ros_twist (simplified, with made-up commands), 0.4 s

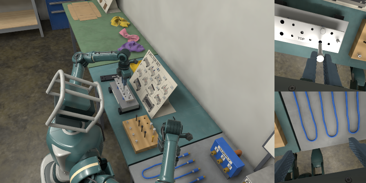R 384 -252 247, 0 0 -100, 0 -100 0, 110. L 398 323 218, 0 0 -100, -2 -100 0, 14. Base. Camera 15 -673 1140, 32 66 -68, 92 -39 5

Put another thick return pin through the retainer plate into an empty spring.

right_twist: {linear: {x: 0.000, y: 0.000, z: 0.000}, angular: {x: 0.00, y: 0.00, z: 0.00}}
right_gripper: {position: 0.110}
left_twist: {linear: {x: 0.003, y: 0.001, z: -0.032}, angular: {x: 0.00, y: 0.00, z: 0.00}}
left_gripper: {position: 0.000}
cmd_vel: {linear: {x: 0.000, y: 0.000}, angular: {z: 0.000}}
